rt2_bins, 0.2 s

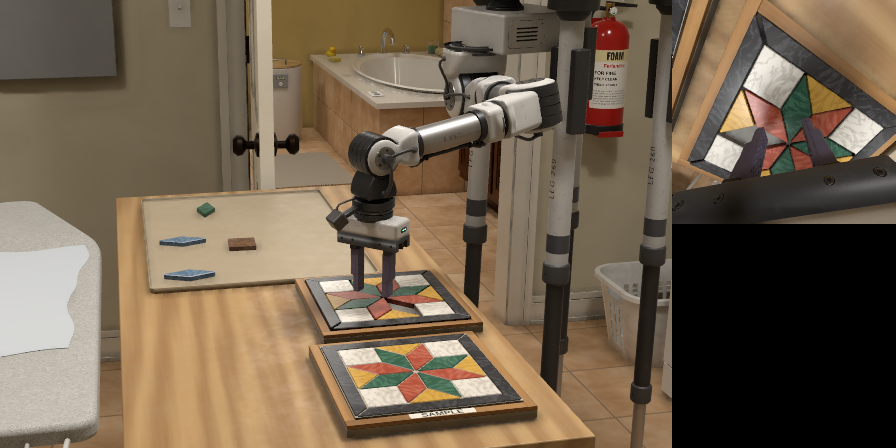R 691 411 55, 0 0 -100, 54 -84 0, 44. Base. Camera 1436 1832 655, -41 -86 -29, -90 43 0

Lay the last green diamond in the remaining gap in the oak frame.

0 131 95 137 128 128 132 141 128 128 128
